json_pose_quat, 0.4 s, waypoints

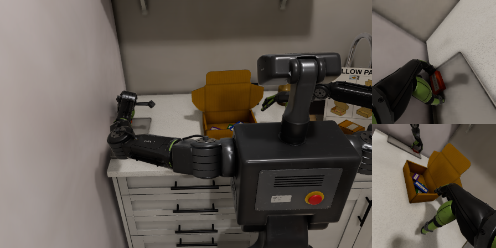R 479 -98 1031, 14 21 -97, 57 78 25, 96, tips 15 -12 123, 21 106 124, 4 106 125, -13 107 122, -28 104 102. L 610 560 938, 4 23 -97, -99 -13 -7, 74, tips 15 -2 125, 24 -92 126, 6 -91 125, -10 -40 66, -22 -39 60. Base. Camera -603 257 1744, 82 2 -56, 0 -100 -4
{"right": {"position": [0.479, -0.098, 1.031], "rotation": [0.036, 0.309, 0.942, 0.122], "gripper": 0.096, "thumb": [0.015, -0.012, 0.123], "index": [0.021, 0.106, 0.124], "middle": [0.004, 0.106, 0.125], "ring": [-0.013, 0.107, 0.122], "little": [-0.028, 0.104, 0.102]}, "left": {"position": [0.610, 0.560, 0.938], "rotation": [0.100, -0.749, 0.652, 0.063], "gripper": 0.074, "thumb": [0.015, -0.002, 0.125], "index": [0.024, -0.092, 0.126], "middle": [0.006, -0.091, 0.125], "ring": [-0.010, -0.040, 0.066], "little": [-0.022, -0.039, 0.060]}, "base": [0.000, 0.000, 0.000]}

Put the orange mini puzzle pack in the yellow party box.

{"right": {"position": [0.480, -0.099, 1.031], "rotation": [0.036, 0.310, 0.942, 0.123], "index": [0.021, 0.105, 0.124], "middle": [0.004, 0.107, 0.125], "little": [-0.028, 0.105, 0.102]}, "left": {"position": [0.602, 0.556, 0.934], "rotation": [0.065, -0.754, 0.650, 0.063], "gripper": 0.075, "little": [-0.021, -0.039, 0.060]}}
